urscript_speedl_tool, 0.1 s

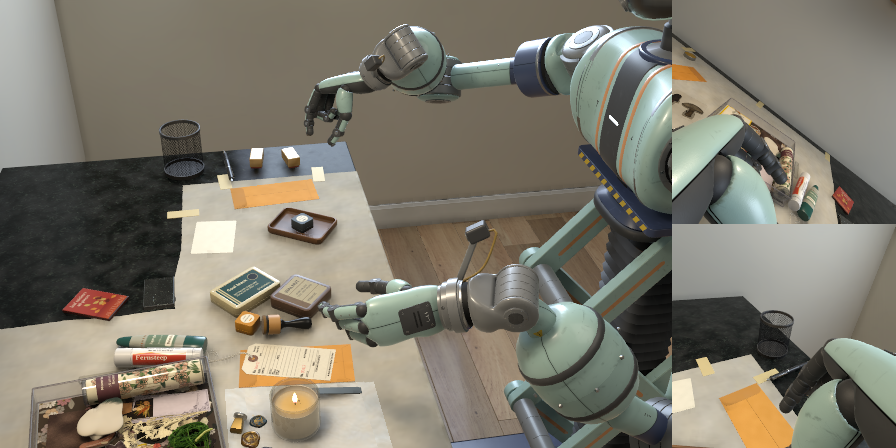R -35 678 1369, -32 91 -27, -76 -7 65, 22, tips 15 21 125, 15 73 126, 6 43 74, -10 40 66. L 5 651 842, -58 35 73, 77 -4 63, 30, tips 15 -16 125, 16 -78 125, 6 -44 75, -10 -40 66. Camera 822, -1 54 84, 100 1 0

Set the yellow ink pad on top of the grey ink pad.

speedl(in_tool([-0.147, 0.089, -0.172, 0.00, 0.00, 0.00]), a=5) # right
rq_move(196) # right
set_thumb([0.000, 0.000, 0.000]) # right
set_index([0.000, 0.000, 0.000]) # right
set_middle([0.000, 0.000, 0.000]) # right
set_ring([0.000, 0.000, 0.000]) # right
speedl(in_tool([-0.003, -0.003, 0.140, 0.20, -0.66, -0.09]), a=5) # left
rq_move(179) # left
set_thumb([0.000, 0.000, 0.000]) # left
set_index([0.000, 0.000, 0.000]) # left
set_middle([0.000, 0.000, 0.000]) # left
set_ring([0.000, 0.000, 0.000]) # left
